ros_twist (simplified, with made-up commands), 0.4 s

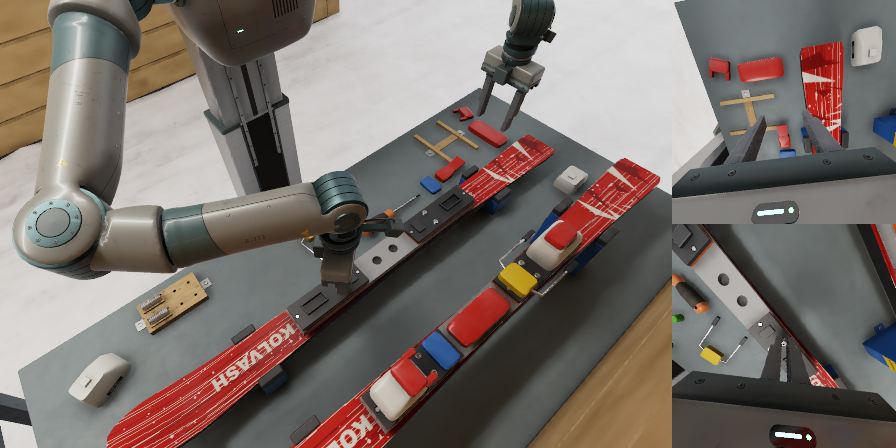R 565 -166 128, 0 0 -100, 68 -73 0, 10. L 448 434 146, 0 0 -100, 100 0 0, 68. Base. Camera 833 -361 801, -48 33 -81, 62 78 -4

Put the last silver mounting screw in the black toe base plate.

right_twist: {linear: {x: 0.000, y: 0.000, z: -0.008}, angular: {x: 0.00, y: 0.00, z: 0.00}}
right_gripper: {position: 0.000}
left_twist: {linear: {x: 0.000, y: 0.000, z: 0.000}, angular: {x: 0.00, y: 0.00, z: 0.00}}
left_gripper: {position: 0.068}
cmd_vel: {linear: {x: 0.000, y: 0.000}, angular: {z: 0.000}}
